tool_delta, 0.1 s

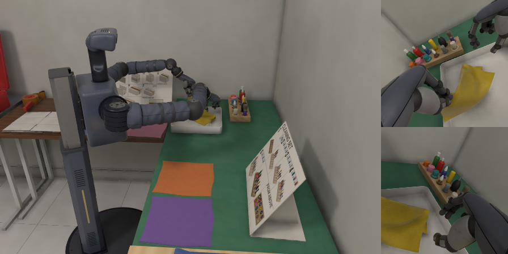R 116 723 1690, -3 96 29, 79 -16 59, 37, tips 15 21 124, 24 73 126, 7 73 125, -10 40 66, -22 39 59. L -8 689 1827, 5 99 -13, -99 3 -16, 0, tips 13 -41 124, 22 -45 124, 6 -53 125, -10 -43 56, -22 -42 51. Base. Camera 842, 0 45 89, 100 1 0

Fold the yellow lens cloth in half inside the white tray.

R502503502500501494501t500500500i500501500r500500499l500500500 L500505500500500499500t504482493i499506497m500509496r500500500l501501500 B500500500
